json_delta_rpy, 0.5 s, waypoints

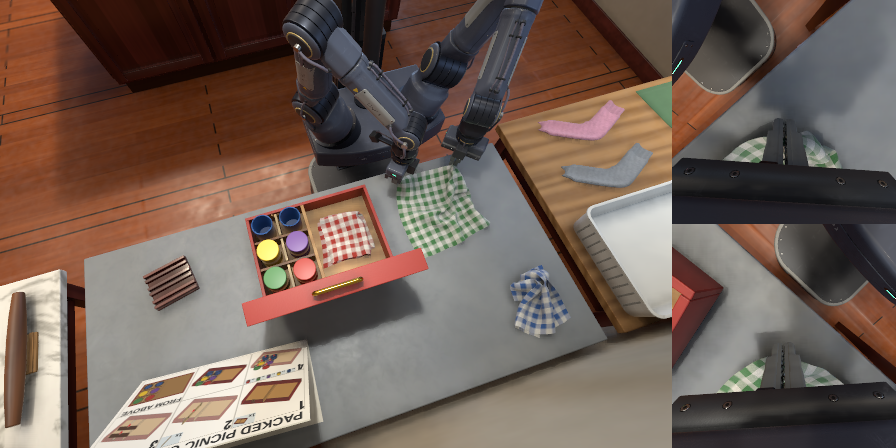R 325 -36 846, 0 0 -100, -71 71 0, 2. L 326 151 847, 1 0 -100, 71 71 1, 2. Base. Camera 758 -345 1730, -36 10 -93, 30 95 -2

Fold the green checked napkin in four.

{"right": {"position": {"x": -16.2, "y": -0.5, "z": -24.9}, "rotation": {"roll": 0.0, "pitch": 0.1, "yaw": 0.0}, "grip": 0.00}, "left": {"position": {"x": -16.3, "y": 0.3, "z": -24.5}, "rotation": {"roll": 0.0, "pitch": 0.0, "yaw": -0.1}, "grip": 0.00}, "base": {"forward": 0.0, "left": 0.1, "turn_left": 0.0}}
